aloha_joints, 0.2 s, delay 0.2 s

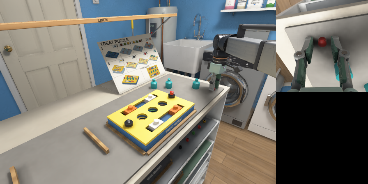R joints 50 87 187 187 0 -87 -42, 588 -636 28, 0 0 -100, 13 99 0, 34. Torso joints 668. Camera 355 143 387, 64 -61 -46, -71 -71 -4
[0.869, 1.520, 0.187, 0.187, 0.001, -1.522, -0.741, 0.35, 0.668]

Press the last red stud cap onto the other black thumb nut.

[0.868, 1.519, 0.187, 0.187, 0.001, -1.520, -0.741, 0.01, 0.668]
